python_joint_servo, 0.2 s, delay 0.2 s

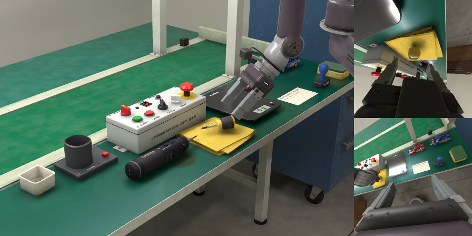R joints -19 -1 56 106 -55 -30 -141, 401 22 1033, 39 56 -73, 66 -72 -20, 94. L joints 15 29 83 68 -94 41 -1, 277 398 832, -11 65 -75, -99 -17 0, 76. Torso joints 798. Camera -1101 650 1459, 90 -7 -43, -7 -100 0
right.servo_j([-0.326, -0.009, 0.970, 1.858, -0.955, -0.520, -2.453])
right.gripper.move(0.094)
left.servo_j([0.261, 0.503, 1.443, 1.185, -1.648, 0.720, -0.017])
left.gripper.move(0.076)
torso.move(0.798)

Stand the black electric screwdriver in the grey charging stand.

right.servo_j([-0.325, -0.009, 0.970, 1.858, -0.956, -0.520, -2.453])
left.servo_j([0.598, 0.420, 1.368, 1.262, -1.628, 0.685, -0.136])
left.gripper.move(0.094)
